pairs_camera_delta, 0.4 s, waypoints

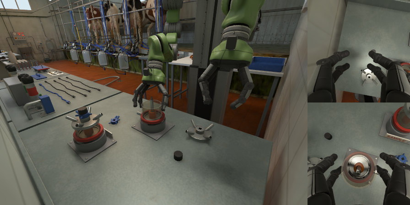R -13 14 589, -12 99 0, -93 -12 34, 103, tips 18 -60 147, 18 59 146, -18 48 147, -18 -48 147. L 174 -3 371, -17 98 9, -85 -19 48, 46, tips 19 31 147, 18 -30 147, -18 -31 146, -18 31 147. Base. Camera 383, -4 -90 -44

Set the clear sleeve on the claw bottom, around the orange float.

R: position x=+1 y=+8 z=+4 rotation rx=+0.0 ry=+0.1 rz=-0.2 grip=-1 thumb thumb_x=+0 thumb_y=+0 thumb_z=+0 index index_x=+0 index_y=+0 index_z=+0 middle middle_x=+0 middle_y=-16 middle_z=-1 ring ring_x=+0 ring_y=+16 ring_z=-1 | L: position x=+0 y=+0 z=+0 rotation rx=+0.0 ry=+0.0 rz=-0.1 grip=+1 index index_x=+0 index_y=+0 index_z=+0 middle middle_x=+0 middle_y=+0 middle_z=+0 ring ring_x=+0 ring_y=+0 ring_z=+0 | base forward=+0 left=+0 turn_left=+0.0
